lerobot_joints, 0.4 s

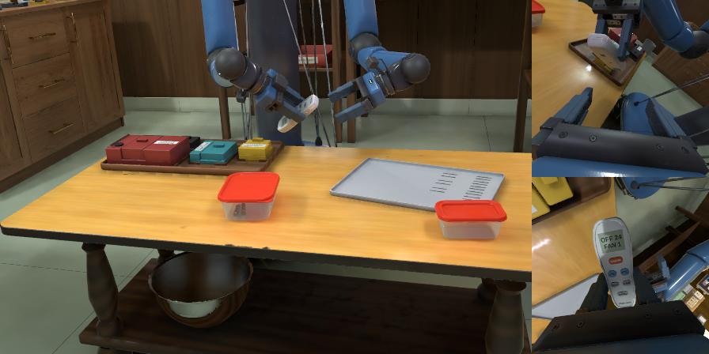R joints 6 6 101 54 -107 -43, 456 -80 128, -5 78 -62, -79 35 50, 44. L joints 1 9 87 66 -109 107, 431 30 117, -28 -87 -42, -94 14 32, 94. Torso joints 357. Base. Camera 1857 -481 505, -91 19 -36, 23 97 -6
{"right_j1.pos": 5.7, "right_j2.pos": 5.7, "right_j3.pos": 100.7, "right_j4.pos": 53.9, "right_j5.pos": -107.2, "right_j6.pos": -42.9, "right_grip.pos": 47, "left_j1.pos": 1.0, "left_j2.pos": 8.8, "left_j3.pos": 86.5, "left_j4.pos": 65.6, "left_j5.pos": -109.2, "left_j6.pos": 107.4, "left_grip.pos": 100, "t1.pos": 356.7, "forward.pos": 0.0, "left.pos": 0.0, "turn_left.pos": 0.0}

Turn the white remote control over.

{"right_j1.pos": -14.2, "right_j2.pos": 12.3, "right_j3.pos": 97.4, "right_j4.pos": 17.1, "right_j5.pos": -109.3, "right_j6.pos": -37.8, "right_grip.pos": 36, "left_j1.pos": 3.6, "left_j2.pos": 1.5, "left_j3.pos": 111.0, "left_j4.pos": 35.6, "left_j5.pos": -113.3, "left_j6.pos": 96.4, "left_grip.pos": 100, "t1.pos": 356.6, "forward.pos": 0.1, "left.pos": 0.0, "turn_left.pos": 0.0}
